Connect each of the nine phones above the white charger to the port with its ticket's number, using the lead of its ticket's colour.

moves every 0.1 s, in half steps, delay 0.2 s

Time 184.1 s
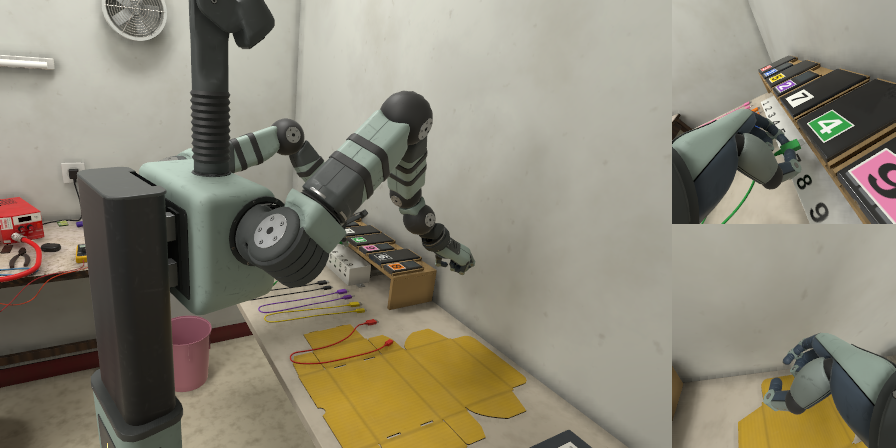C520 R583614495512587549597500476014t514521590i514558592m505536562r491534555e532521438 L519638580541587527547505412003t515473591i515452592m506462552r491464547e473546525

L505498503
L504498502500498500500
L504498502
L504498500500498500500t503484492i503515490
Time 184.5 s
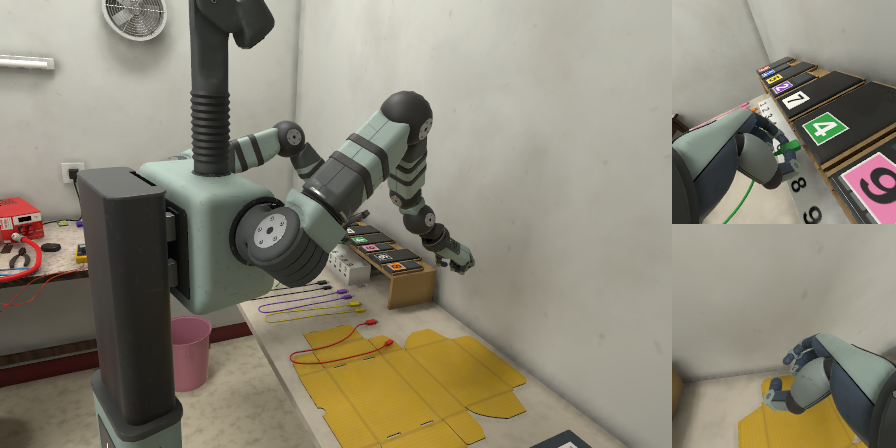C520 R583614495512587549597500476014t514521590i514558592m505536562r491534555e532521438 L521638581542587527547505412003t514473591i515452592m506462552r491464547e474548525

Lt504481489i504517487
Lt505479487i505519485
Lt505477485i505521482
Lt505474482i506523479
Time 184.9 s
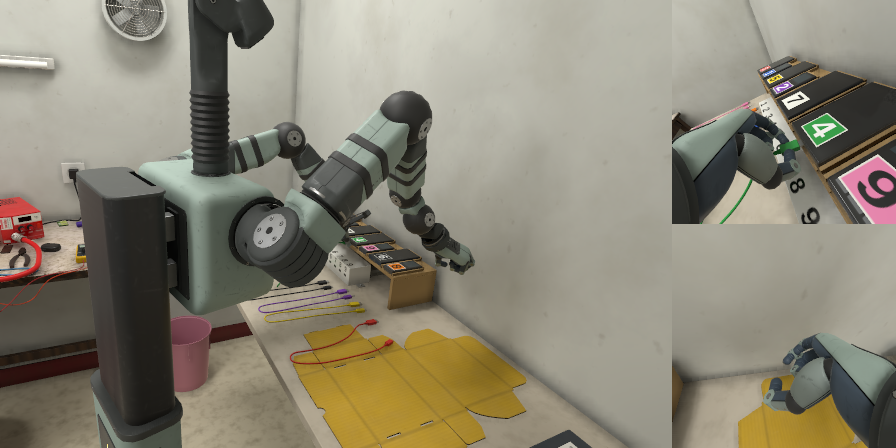C520 R583614495512587549597500476014t514521590i514558592m505536562r491534555e532521438 L521638581541587528548505412002t514472591i516452592m506462552r491464547e475548525

hold
L503498499
L505496498506490505500
L508496497514480512500
